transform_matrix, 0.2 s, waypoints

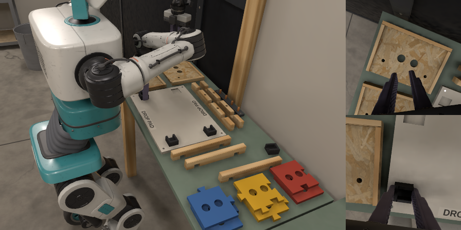R 321 124 14, 0 0 -100, -11 -99 0, 37. L 581 299 130, 0 0 -100, 41 -91 0, 26. Base. Camera -125 -842 707, 42 68 -60, 87 -50 5
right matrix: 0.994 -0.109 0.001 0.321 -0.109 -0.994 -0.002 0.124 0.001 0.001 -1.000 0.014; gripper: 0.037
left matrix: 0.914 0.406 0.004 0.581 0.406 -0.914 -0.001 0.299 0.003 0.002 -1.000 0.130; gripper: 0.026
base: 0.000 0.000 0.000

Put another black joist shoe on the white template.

right matrix: 0.993 -0.120 -0.005 0.321 -0.120 -0.993 -0.002 0.124 -0.005 0.002 -1.000 0.013; gripper: 0.060
left matrix: 0.916 0.402 0.000 0.581 0.402 -0.916 0.000 0.298 0.000 0.000 -1.000 0.131; gripper: 0.025
